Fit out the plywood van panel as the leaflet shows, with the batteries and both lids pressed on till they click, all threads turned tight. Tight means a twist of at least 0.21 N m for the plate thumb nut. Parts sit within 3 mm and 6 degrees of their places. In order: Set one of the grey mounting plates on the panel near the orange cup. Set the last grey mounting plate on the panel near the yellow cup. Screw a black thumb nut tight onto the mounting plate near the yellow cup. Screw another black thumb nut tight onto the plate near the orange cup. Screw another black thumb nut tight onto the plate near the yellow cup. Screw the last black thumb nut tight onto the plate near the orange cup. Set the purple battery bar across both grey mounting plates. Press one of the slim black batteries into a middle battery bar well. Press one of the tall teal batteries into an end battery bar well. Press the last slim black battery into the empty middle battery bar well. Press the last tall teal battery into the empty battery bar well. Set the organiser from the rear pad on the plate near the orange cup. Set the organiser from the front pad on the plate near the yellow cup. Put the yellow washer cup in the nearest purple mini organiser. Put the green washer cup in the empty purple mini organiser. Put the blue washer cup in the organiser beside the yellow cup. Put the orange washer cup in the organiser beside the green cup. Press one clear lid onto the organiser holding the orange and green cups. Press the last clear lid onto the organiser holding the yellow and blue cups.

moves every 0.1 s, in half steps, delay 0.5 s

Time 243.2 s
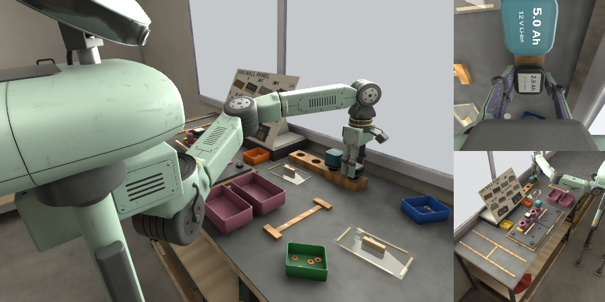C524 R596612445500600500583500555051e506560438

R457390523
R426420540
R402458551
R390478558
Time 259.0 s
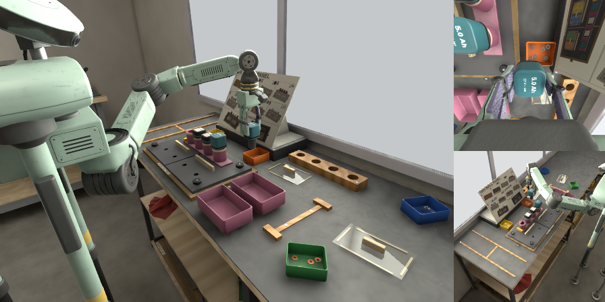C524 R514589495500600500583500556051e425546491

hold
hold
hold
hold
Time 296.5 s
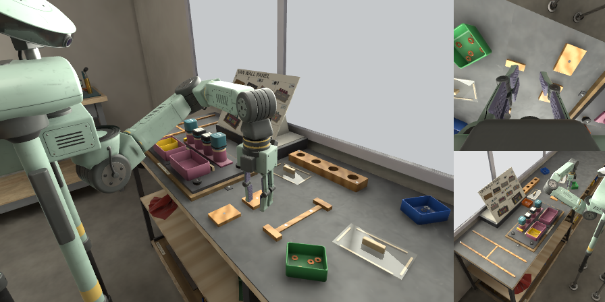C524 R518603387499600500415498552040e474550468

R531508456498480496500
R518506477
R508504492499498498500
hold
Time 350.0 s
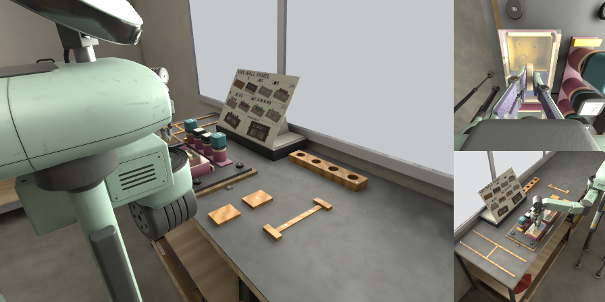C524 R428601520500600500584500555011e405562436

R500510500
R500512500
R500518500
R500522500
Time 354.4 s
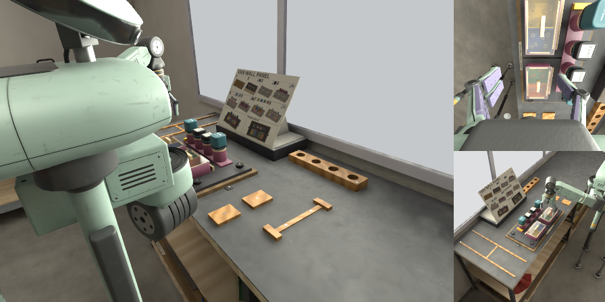C524 R433573495500600500584500555100e397548421

hold
hold
hold
hold
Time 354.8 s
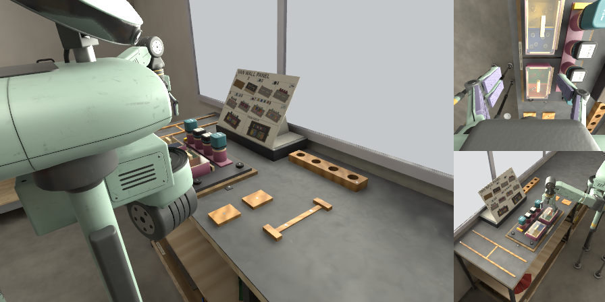C524 R433573495500600500584500555100e397548421

hold
hold
hold
hold
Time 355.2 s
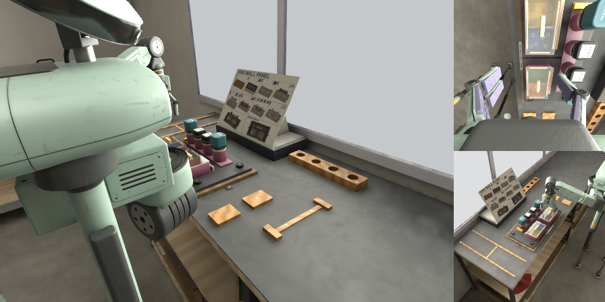C524 R433573495500600500584500555100e397548421

done
